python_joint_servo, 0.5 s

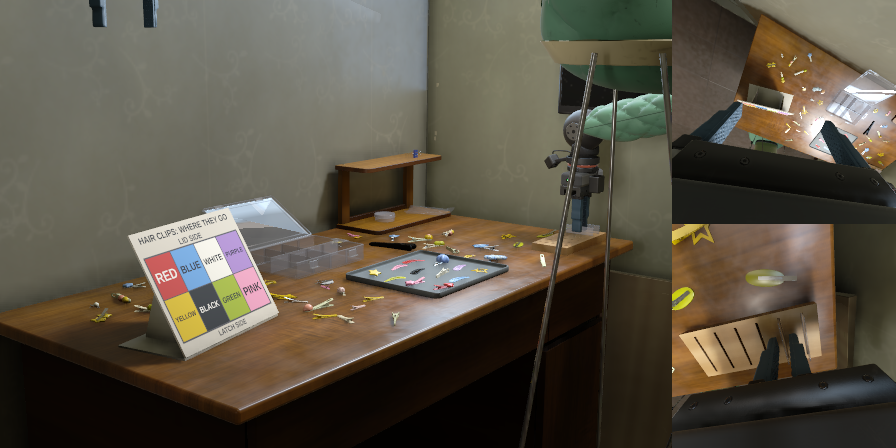R joints -38 45 29 91 55 -75 -7, 313 -837 35, 0 0 -100, -22 -98 0, 16. L joints 87 24 -87 87 -93 91 -117, 850 -7 470, 0 0 -100, 0 -100 0, 110. Torso joints 904. Base. Camera -112 1153 450, 45 -87 -20, -89 -46 0
right.servo_j([-0.668, 0.793, 0.514, 1.589, 0.955, -1.306, -0.125])
right.gripper.move(0.016)
left.servo_j([1.511, 0.413, -1.520, 1.511, -1.631, 1.590, -2.045])
left.gripper.move(0.110)
torso.move(0.904)
base.move(0.000, 0.000, 0.000)

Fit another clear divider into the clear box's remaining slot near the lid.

right.servo_j([-0.663, 0.792, 0.508, 1.581, 0.954, -1.302, -0.128])
right.gripper.move(0.000)
